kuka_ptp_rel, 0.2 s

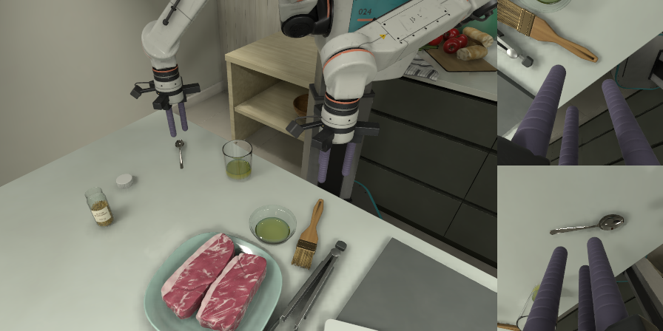R joints 146 10 -60 117 50 -50 -27, 331 -619 101, 1 0 -100, -72 -69 0, 30. L joints 114 -21 61 51 -20 -93 16, 590 -251 139, -1 0 -100, -96 -28 1, 51. Torso joints 776. Camera 1144 -453 620, -77 3 -63, 6 100 -2

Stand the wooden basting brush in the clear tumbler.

R: PTP_REL {A1 -1.21, A2 1.59, A3 0.26, A4 -0.08, A5 1.07, A6 1.33, A7 0.95}
L: PTP_REL {A1 -3.58, A2 -0.81, A3 0.14, A4 -0.73, A5 -4.15, A6 1.93, A7 -5.48}
SET_torso({t1 -1.6})
